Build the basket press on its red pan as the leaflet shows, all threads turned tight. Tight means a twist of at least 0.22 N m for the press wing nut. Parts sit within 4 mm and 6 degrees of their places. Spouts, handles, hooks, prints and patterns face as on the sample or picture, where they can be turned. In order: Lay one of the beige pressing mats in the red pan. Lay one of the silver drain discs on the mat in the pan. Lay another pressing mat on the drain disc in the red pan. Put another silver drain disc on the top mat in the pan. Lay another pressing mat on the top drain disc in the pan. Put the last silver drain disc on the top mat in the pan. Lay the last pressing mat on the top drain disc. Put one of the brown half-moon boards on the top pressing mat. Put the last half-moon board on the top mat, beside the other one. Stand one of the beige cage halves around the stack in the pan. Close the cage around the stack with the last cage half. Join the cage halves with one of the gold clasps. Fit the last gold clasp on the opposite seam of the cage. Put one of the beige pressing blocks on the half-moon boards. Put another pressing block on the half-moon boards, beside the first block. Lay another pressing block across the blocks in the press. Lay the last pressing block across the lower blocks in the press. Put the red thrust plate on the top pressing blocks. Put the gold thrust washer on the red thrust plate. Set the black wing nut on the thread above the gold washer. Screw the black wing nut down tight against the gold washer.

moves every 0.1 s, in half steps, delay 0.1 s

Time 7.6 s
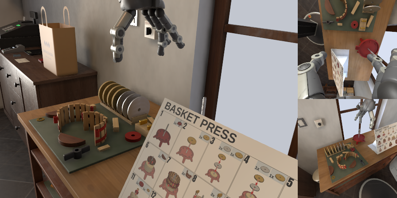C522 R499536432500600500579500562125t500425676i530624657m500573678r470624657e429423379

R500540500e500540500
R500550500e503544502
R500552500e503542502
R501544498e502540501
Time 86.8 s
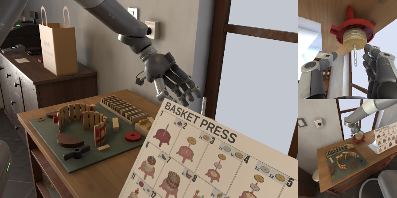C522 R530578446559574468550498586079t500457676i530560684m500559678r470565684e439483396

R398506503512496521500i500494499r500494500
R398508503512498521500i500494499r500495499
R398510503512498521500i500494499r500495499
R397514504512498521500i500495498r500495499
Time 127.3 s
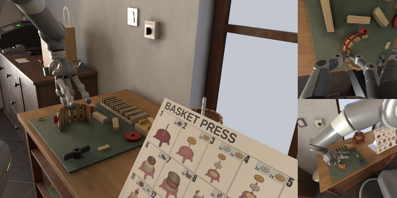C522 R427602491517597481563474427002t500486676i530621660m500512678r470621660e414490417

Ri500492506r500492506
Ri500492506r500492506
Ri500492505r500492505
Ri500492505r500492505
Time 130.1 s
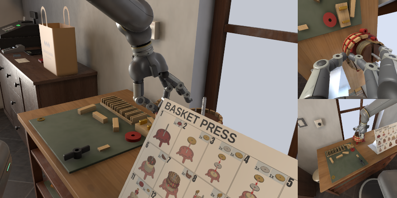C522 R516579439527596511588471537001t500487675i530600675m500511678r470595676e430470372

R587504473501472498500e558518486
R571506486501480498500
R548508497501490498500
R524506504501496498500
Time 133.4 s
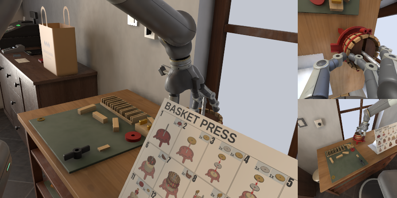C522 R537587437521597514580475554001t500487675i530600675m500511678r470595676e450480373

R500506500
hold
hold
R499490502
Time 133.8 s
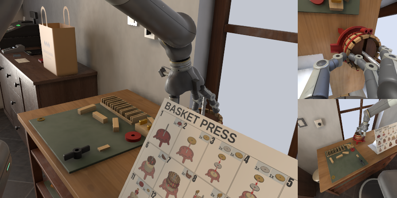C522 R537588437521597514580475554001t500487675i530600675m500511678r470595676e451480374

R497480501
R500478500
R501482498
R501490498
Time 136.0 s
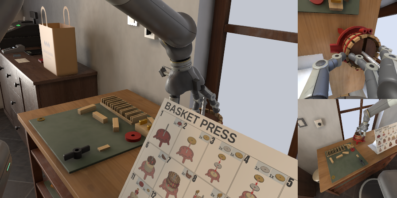C522 R537588437521597514580475554006t500484676i530600675m500514678r470595676e451480374

R488442514497498501500t500484500i500514491m500516500r500516492
R474436531492498502500t500481500i500514491m500518500r500521488
R454466553485498504500t500485500i500513491m500514500r500519487
R441504568479498505500i500512490m500508500r500514490
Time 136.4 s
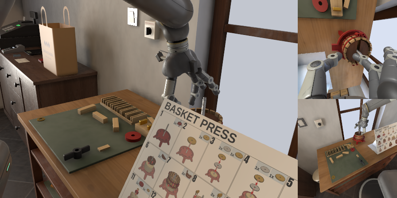C522 R533576441520597510580478556037t500469676i530612667m500529678r470612667e447478374

R439534574479496505500i500510492r500509493
R441546571479496505500i500507494r500505496
R444554563481498504500r500502498
R448562561483500503500i500501499r500502498
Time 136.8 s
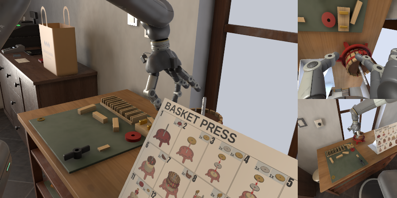C522 R520583457516599495579490561047t500463676i530624657m500534678r470623658e447483387

R454566553485500504500
R462564544488498504500
R476550527492498502500
R488534514
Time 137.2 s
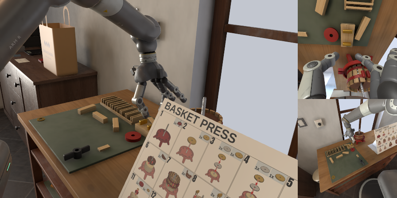C522 R510597468513598484579499562048t500463676i530623659m500534678r470625657e449492401

R495516504
R498506499
hold
hold
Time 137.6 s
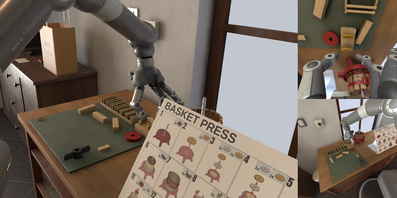C522 R509601469514598484579499562048t500463676i530623659m500534678r470625657e450494404

hold
R500520500
R500542500498500499500
R502548501
R500538500
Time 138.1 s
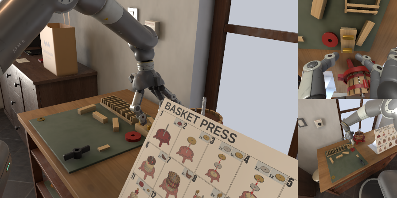C522 R510605469514598483579499562048t500463676i530623659m500534678r470625657e451496405

R501520498500500500500
hold
hold
hold
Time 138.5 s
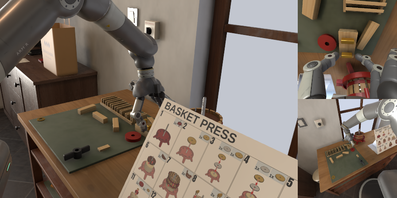C522 R510610469514598483579500562048t500463676i530623659m500534678r470625657e452498407

Rt500508500m500492500
Rt500512500m500488500
Rt500512500m500488500
Rt500502500m500498500
Rt500504498i500500499m500493497r500496503
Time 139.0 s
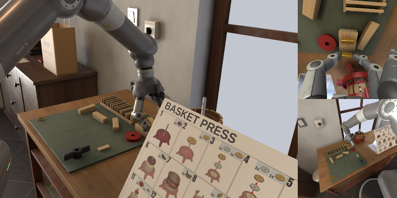C522 R510610469514598483579500562030t500472676i530623659m500526679r470625657e452498407

Rt500509496i500496503m500485494r500493506
Rt500512496i500493506m500481493r500493506
Ri500493506r500492506
Rt500512496i500494504m500481493r500492506
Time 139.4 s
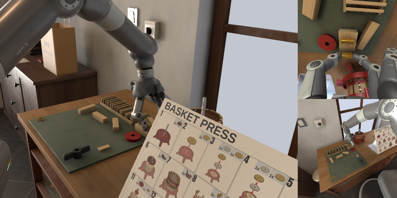C522 R510610469514598483579500562029t500472675i530615665m500524677r470618662e452498407

Rt500513496i500495503r500492506
Ri500496503r500492505
Ri500493504r500492505
Rr500492505
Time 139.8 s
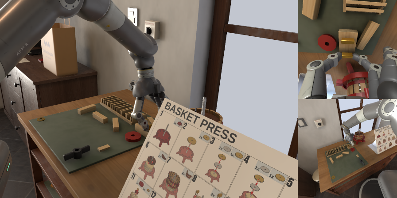C522 R510610469514598483579500562028t500473675i530610669m500524677r470609669e452498407

R500488500i500497502r500492505
R500468500i500496502r500492504
R502442497
R506416495i500498501r500495502
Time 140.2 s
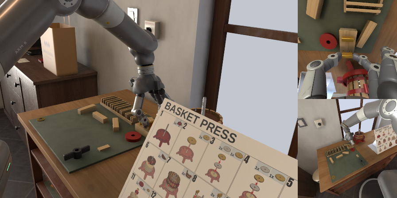C522 R510606469514598483579500562028t500473675i530603673m500524677r470599674e451497406

R517404485i500498501r500496502
R530404474
R545412463
R555422455500502500500
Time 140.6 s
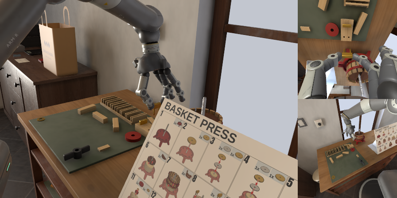C522 R515585464514598483579499562028t500473675i530600674m500524677r470595676e448491401

R562432448
R567440444500502500500
R574448442500504500500i500498501
R578458440
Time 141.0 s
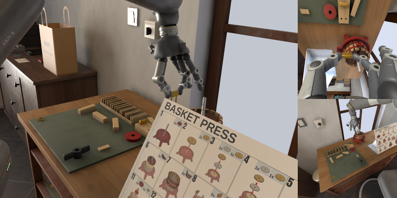C522 R529570453514598484580499561028t500473675i530600674m500524677r470594677e450488395

R579468438
R580476436500502500500
R582486437500504500500
R586502438500504500500
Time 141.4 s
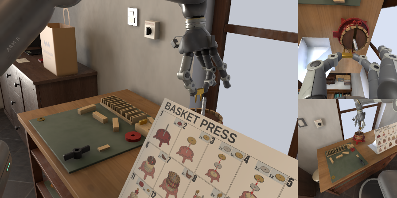C522 R547563439513598484581499559028t500473675i530598675m500524677r470594677e458492391

R577526451
R556554471500502500500
R531562490
R508550506499502497500
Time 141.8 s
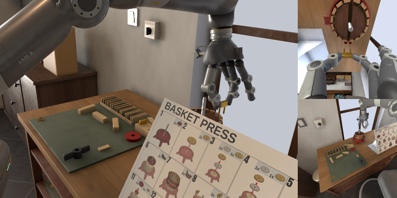C522 R562571429512598483582500557028t500473675i530598675m500524677r470594677e468501390

R496528509
hold
hold
hold
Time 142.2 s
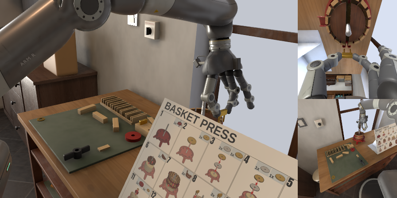C522 R562577431513598483582499557028t500473675i530598675m500524677r470594677e469503390

hold
R494506501500498500500
R493512500498496499500
R496514499
R497512501e505500493
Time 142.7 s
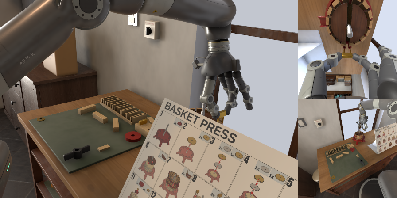C522 R561578431514598483581499558028t500473675i530598675m500524677r470594677e469502390

R500512500
R501514498
R500516500
R500518500
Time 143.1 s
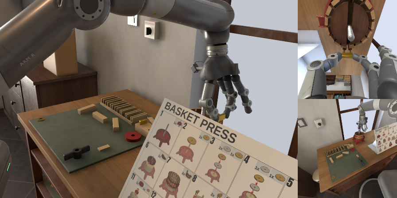C522 R561581431514598483581499558028t500473675i530598675m500524677r470594677e469502389

R500518500
R500520500
R500516500
R501510498
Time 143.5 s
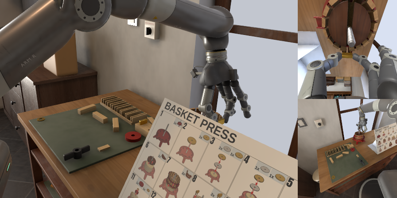C522 R561586431514598483581499558028t500473675i530598675m500524677r470594677e470503390

R498504499
R498502499
hold
hold
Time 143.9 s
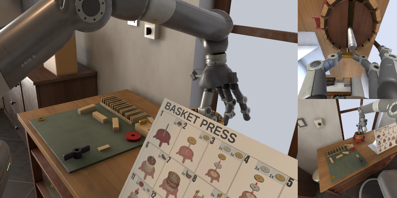C522 R561587431514598483581499558028t500473675i530598675m500524677r470594677e470503389

R500500500t500506498m500490497
Rt500501500m500499500
R500500500t500498500m500501500
R500498500t500497500m500502500
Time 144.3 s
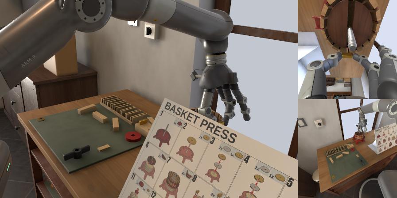C522 R561587431514598483581499558030t500472675i530598675m500526678r470594677e470503389

R500482500t500496500m500503500
R500460500t500493500i500507496m500507500r500509496
R493436503i500515491m500507500r500517491
R485422511502500501500i500520487m500506500r500521487
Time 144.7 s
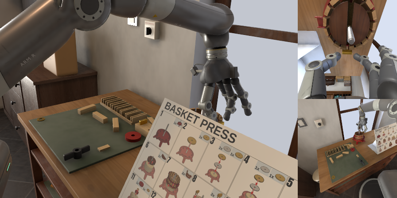C522 R561582431514598483581499558040t500467675i530601674m500530678r470598675e469502389

R466424528503500502500i500518487r500520486
R449438542504500505500i500512491r500514489
R434462554504498505500i500507494r500509493
R427484557505498506500i500504496r500505496
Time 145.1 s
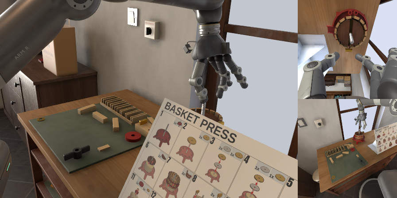C522 R552566438512598486581499559047t500464675i530621660m500534678r470620660e464497390

R423502559505498506500
R425512560505500506500
R427524559505500506500r500501499
R429530558508498506500
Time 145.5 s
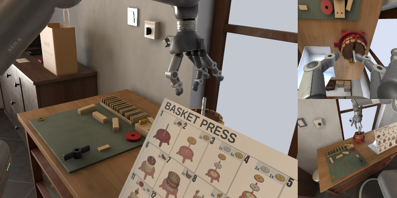C522 R535567452508599490580499559047t500464675i530624657m500534678r470624657e457492392

R430536556508498506500i500501500
R431540554507498505500
R434548554507498505500
R436552551505500506500
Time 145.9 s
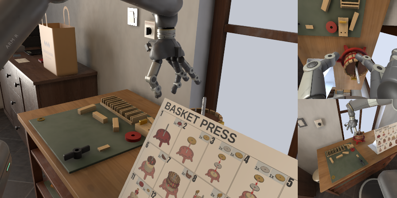C522 R519576464505600495580499561047t500464675i530625656m500535678r470625657e452490394

R441558547505500506500
R445564545507498505500
R453568536505498503500
R463566528503500502500
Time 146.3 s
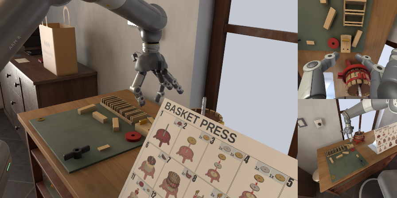C522 R506590475501600499579500561047t500464675i530625657m500535678r470625657e451491398

R479554517
R493536507
R500516500
hold
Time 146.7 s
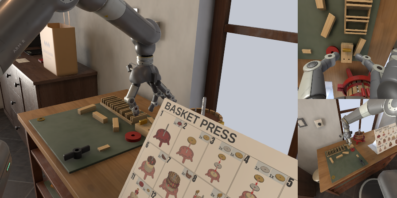C522 R502600478500600499579500561047t500464675i530625657m500535678r470625657e452494402

hold
hold
hold
R498512499
R498526499502498501500
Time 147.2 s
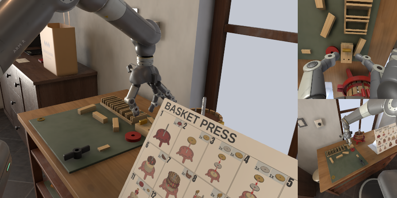C522 R502600478500600500579500561047t500464675i530625657m500535678r470625657e452494402

R500536500
R501538498
R501532498
R500522500
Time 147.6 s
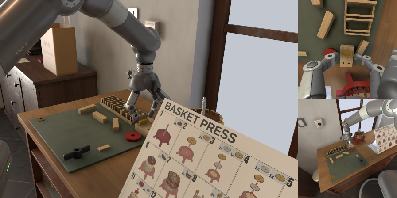C522 R502608478500600500579500562047t500464675i530625657m500535678r470625657e454497403

R500510500
hold
hold
hold
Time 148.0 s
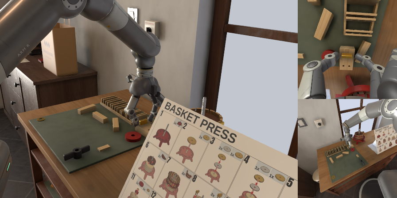C522 R502611478500600500579500562047t500464675i530625657m500535678r470625657e454498403

hold
Rt500508500m500492500
Rt500511500m500488500
Rt500511500
Rt500501500m500498500
Rt500504499i500498502m500493498r500496503
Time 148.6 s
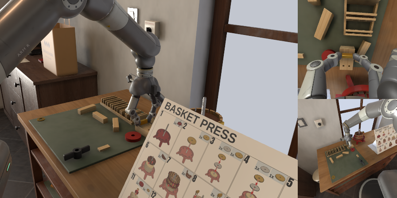C522 R502610478500600500579500562031t500472676i530625657m500526678r470625657e454498403

Rt500509497i500494505m500485494r500493506
Rt500513496i500492507m500480493r500493506
Ri500492506r500492506
Rt500513496i500492506m500481494r500492506
Ri500492506r500492506
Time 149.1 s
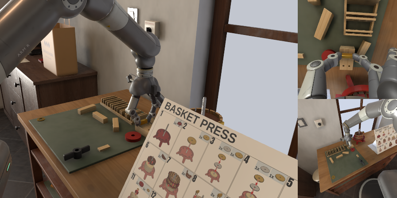C522 R502611478500600500579500562028t500472675i530618663m500524677r470618663e454498403

Rt500513496i500492505r500492505
Ri500492505r500492505
Ri500493505r500492505
R500490500i500492505m500481493r500492505
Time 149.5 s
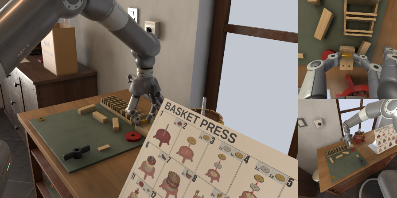C522 R502611478500600500579500562028t500473675i530608670m500524678r470608670e454498403

R500474500i500494503r500492504
R505454496502500501500i500500499r500494503
R516436491i500500499r500496502
R536432483i500497501r500496502
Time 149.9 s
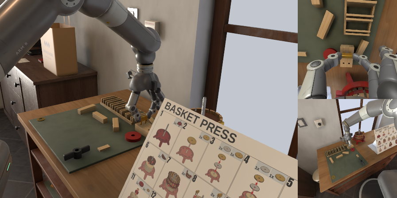C522 R503605478500600501579500562028t500473675i530601674m500524678r470598675e453496402

R558438476500502500500i500494503
R572448470500504500500i500493503
R576454467500504500500
R576456467500504500500
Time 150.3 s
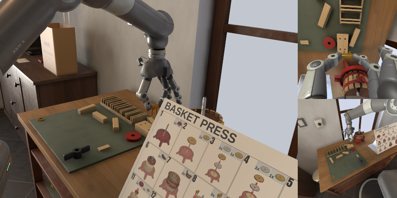C522 R514591473500600501580500560028t500473675i530597675m500524678r470595676e455494398

R576458467500504500500
R576462467500504500500
R572466470
R556474475500502500500
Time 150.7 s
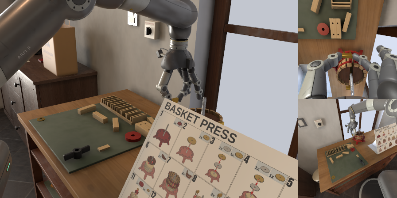C522 R531582466499600501581500558028t500473675i530594676m500524678r470595676e462499396

R539482483500502500500
R521490490
R509496497
hold
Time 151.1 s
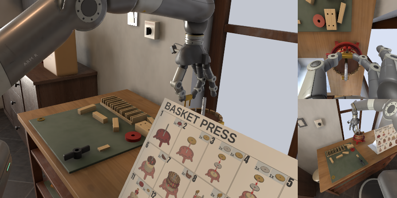C522 R541577462499600502582500557028t500473675i530594676m500524678r470595676e466503396

hold
hold
R494500498503500492500
R491502496507498483500
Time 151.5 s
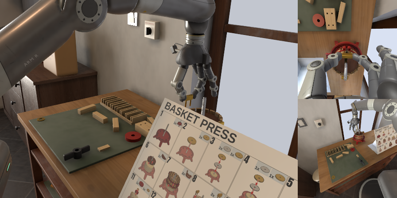C522 R541578462500600502582499557028t500473675i530594676m500524678r470595676e466504397

R487498494508498481500e469446464
R489500495509498484500
R489508495511498481500
R487510494515500479500
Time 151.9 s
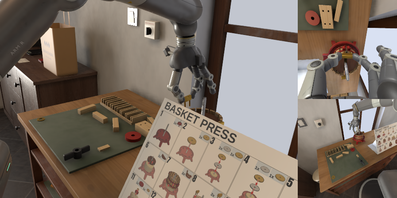C522 R539579461514599508580484558028t500473675i530594676m500524678r470595676e460493390

R489510495510500485500
R498512496
R500510500
hold
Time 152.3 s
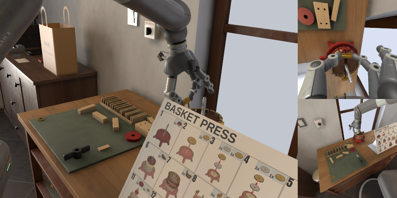C522 R538581460522597514578474557028t500473675i530594676m500524678r470595676e454486385

R500500500498500503500
R505506503493500510500
R511512505488500518500
R514514507484500523500
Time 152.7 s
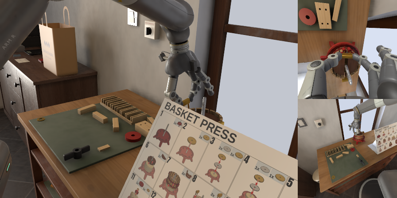C522 R538582460517598510579480558028t500473675i530594676m500524678r470595676e456488386

R513516509485500521500
R507520507489500516500
R503516502494500508500
R502510501
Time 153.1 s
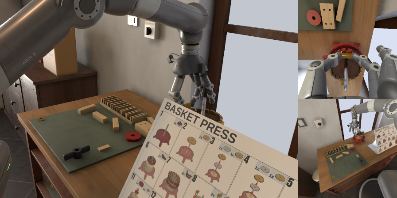C522 R540586462503600500581498559028t500473675i530594676m500524678r470595676e465502395

hold
hold
R500500500
hold
R498500499t500510497m500486495
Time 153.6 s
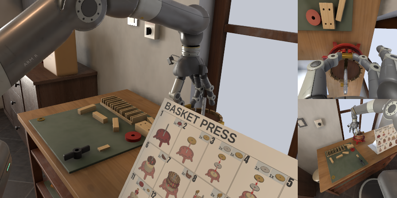C522 R540587462503600500581498559028t500473675i530594676m500524678r470595676e466503396

Rt500503499m500495499
R500502500t500499500m500501500
Rt500498500m500502500
R500496500t500496500m500503500
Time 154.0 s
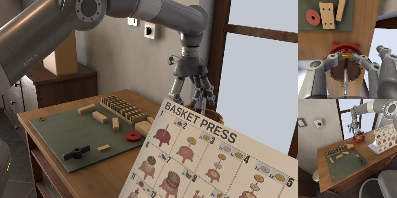C522 R540587462503600500581498559031t500472676i530594676m500526678r470595676e466503396

R498478499t500496500m500503500
R494462501t500488500i500514493m500512500r500515492
R468464519498498499500t500481500i500517491m500519500r500519489
R436476536497496498500t500474500i500523486m500526500r500519489
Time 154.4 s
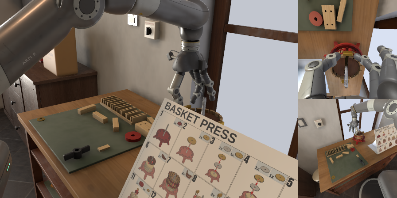C522 R539582462503600500581498559045t500465676i530601673m500533678r470601673e465502396

R415494549497496498500t500477500i500518488m500522500r500516489
R412508551497494498500i500513490m500515500r500512491
R409518551494494498500i500507494r500508493
R409520551494496498500i500504497
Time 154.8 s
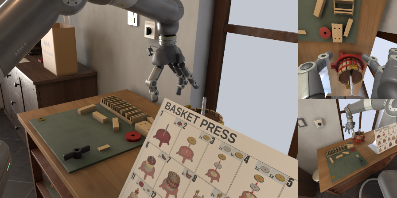C522 R520582473505600498579498562093t500441676i530621660m500558678r470621660e456496399

R409520551497494498500r500503497
R410520550497494498500r500504496
R410522550496496499500
R410524552497494498500
